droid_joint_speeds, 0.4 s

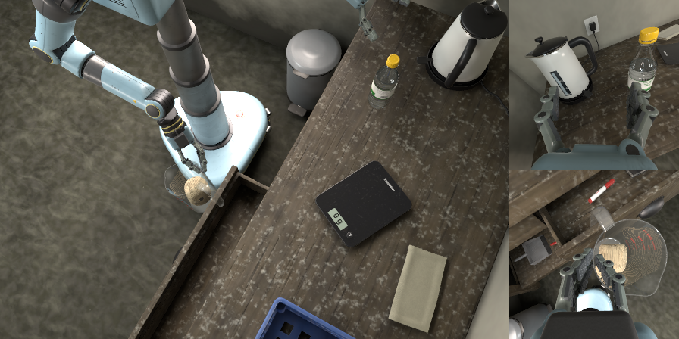R joints -39 5 115 -25 -41 51, 268 -328 869, 61 -29 -74, -52 -85 -9, 4. L joints 1 10 101 31 -30 141, 585 248 1055, 93 -21 -29, -29 -91 -28, 104. Torso joints 625. Camera 706 -618 2099, -22 28 -93, 87 48 -7

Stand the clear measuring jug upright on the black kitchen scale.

[-0.04, 0.02, 0.14, 0.07, -0.11, -0.06, 1.00, 0.00, 0.00, 0.00, 0.00, 0.00, 0.00, 0.00, 0.000]
